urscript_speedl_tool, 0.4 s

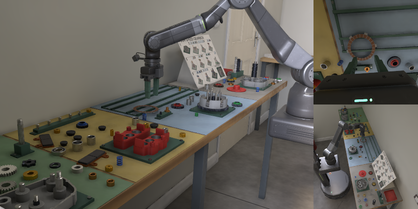R -10 357 1408, 1 100 0, 52 0 86, 52. Base. Camera 1283, 1 27 96, 100 -3 0

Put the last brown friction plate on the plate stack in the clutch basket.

speedl(in_tool([0.036, -0.033, 0.055, 0.00, 0.00, 0.00]), a=5)
rq_move(135)
set_base([0.000, 0.000, 0.000])
